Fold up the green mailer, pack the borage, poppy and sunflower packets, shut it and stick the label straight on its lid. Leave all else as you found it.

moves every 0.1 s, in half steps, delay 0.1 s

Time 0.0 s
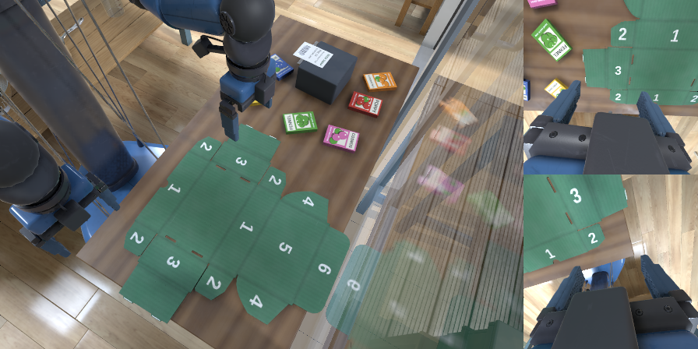C561 R426637299500600500439500421094e364602343 L494631353500600500439500421094e444598410

hold
R500494500 L500494500
R500480500e500482500 L500480500e500482500
R500468500e498466501 L500468500e498466501
R500468500e498462501 L500468500e498464501
R498478501e498476501 L498480501e498476501
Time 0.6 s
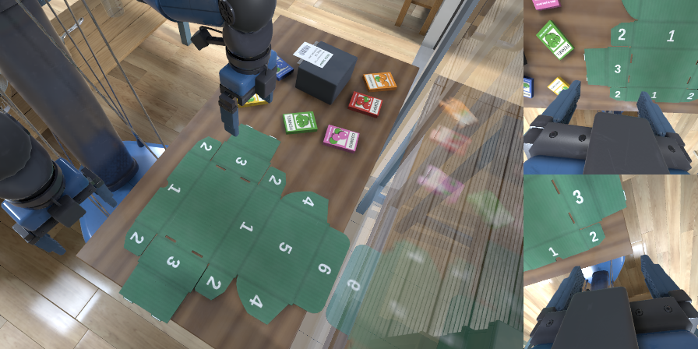C561 R427633299500600500439500421094e365598343 L494627353500600500439500421094e444594410

hold
R500500500
hold
hold
hold
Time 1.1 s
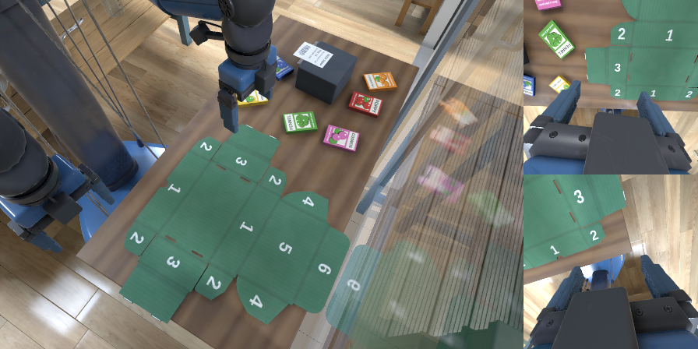C561 R426630299500600500439500421094e364595343 L494624353500600500439500421094e444591410

B501497504
B506487517
B513473535
B518463547
B518463548
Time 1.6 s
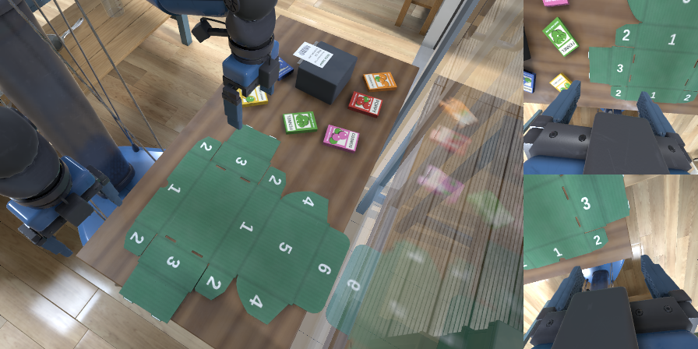C561 R432630296500600499445499417094e366595337 L496624355500600499445499417094e442591408

B514471537
B507485519
hold
hold
hold
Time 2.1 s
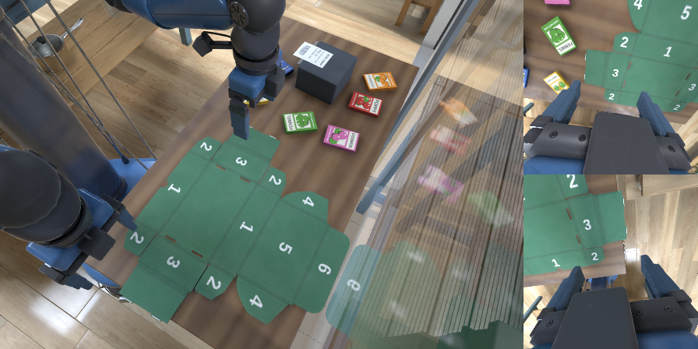C561 R439631287500600501452501412094e371595322 L497625352500600501452501412094e439591401

hold
hold
hold
hold
hold
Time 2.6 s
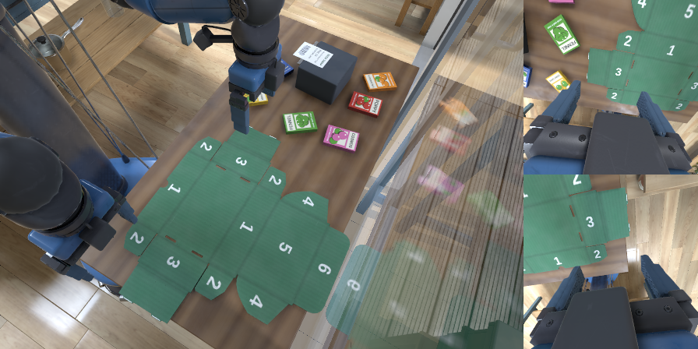C561 R439630289500600500452500412094e371595323 L497624353500600500452500412094e439591402

hold
R524514525506500498460 L484522487493500503460
R547536539510500493460 L467548464489500505460
R556544539512500493460 L461556454488500507460
R556544539512500493500 L462554451488500507500
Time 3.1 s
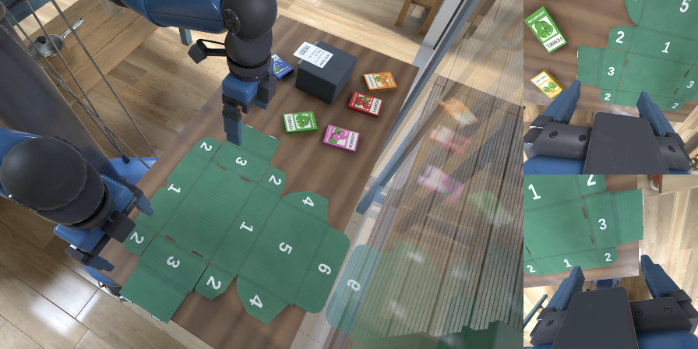C561 R444634294502600504452504412094e372595322 L494630350498600496452495412094e437591403

R557542541512500493460 L461556454486500508500
R556540545514500492460 L460556456485500506460
R555540546514500492460 L463554459485500506460
R553544543512500493460 L465556463487500506460
R542554532508500494466 L472562471489500505463
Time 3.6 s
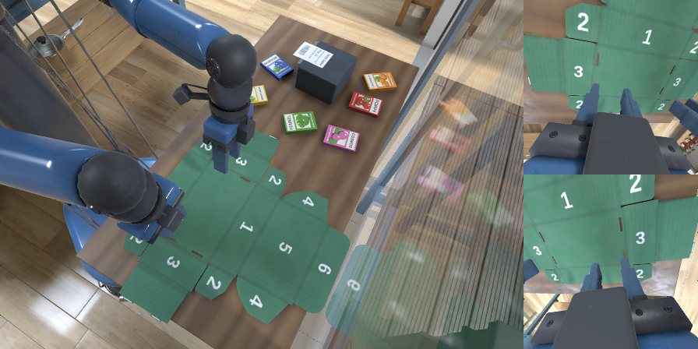C561 R461647306509598517453519414026e379594321 L482647336491598483453480414029e432593404

R529562522507500495500 L482568477493500503500
R515560511 L493560488496500502500
R503552503 L497548497
R498538501 L498534501
R498522501 L501522502
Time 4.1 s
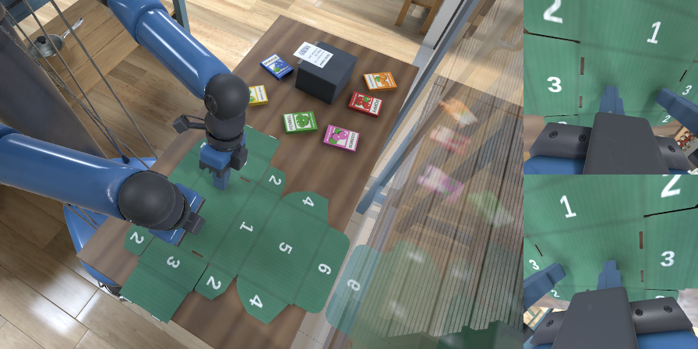C561 R467663310511597521454524415000e384593320 L479663332488597479454476415000e432593403

R500510500 L501510502
L500502500
R500500500
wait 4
R499500498
hold
hold
hold
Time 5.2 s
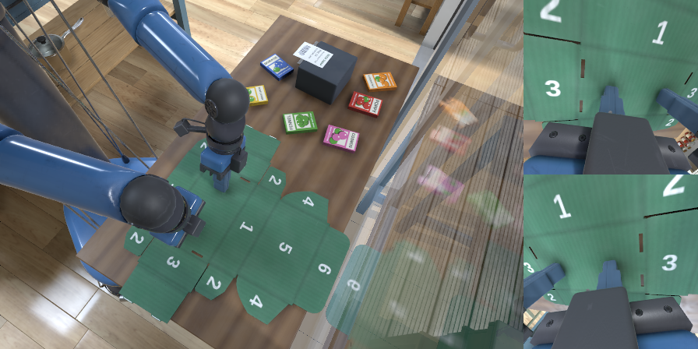C561 R467665310511597521454524415000e384593320 L479665332489597478454476415000e432592403

R500508500 L500508500
R500512500 L500512500
R500512504 L500514504
R499512509 L498512510
R496512521 L496512521
R494512533 L494514533
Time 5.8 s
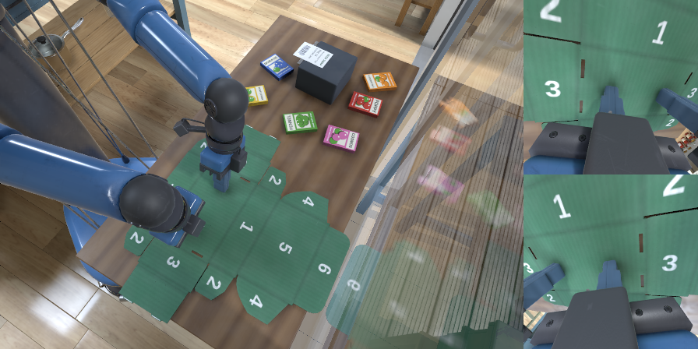C561 R467665310512597520454523414000e385593320 L479665332489597477453475415000e432592403

R492514543 L492514543
R490514543 L490514543
R493514535 L493514535
R497514523 L495514524
R497514514
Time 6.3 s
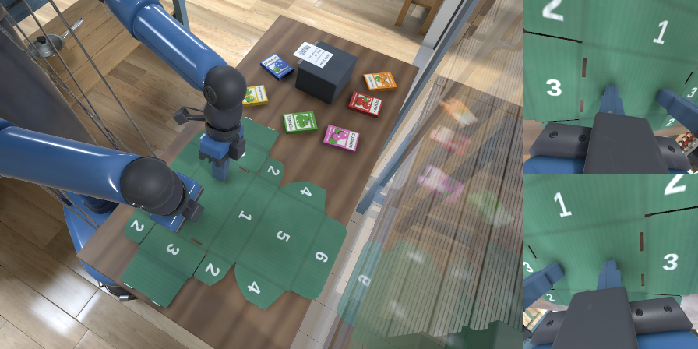C561 R465665317512597520454523414000e382594322 L478665339489597477453475415000e428594408

L497514508
hold
R499512507
R500506504 L501506508
R501478491501500502500 L523478518506500499500
